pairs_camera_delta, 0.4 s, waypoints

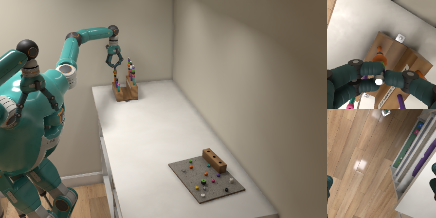R -464 11 1385, -1 90 43, 72 -30 63, 126, tips 0 -75 146, 12 74 147, -12 74 147. L -314 -274 2450, 0 90 43, 77 -27 58, 1, tips 0 11 129, 12 -7 130, -12 -9 130. Base. Camera 1772, 0 -90 -43

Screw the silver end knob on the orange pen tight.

R: position x=+0 y=+0 z=+0 | L: position x=+0 y=+2 z=-3 rotation rx=-0.1 ry=+49.1 rz=+22.8 grip=-1 thumb thumb_x=+0 thumb_y=-4 thumb_z=-2 index index_x=+0 index_y=+2 index_z=-1 middle middle_x=+0 middle_y=+4 middle_z=-2 | base forward=+0 left=+0 turn_left=+0.0
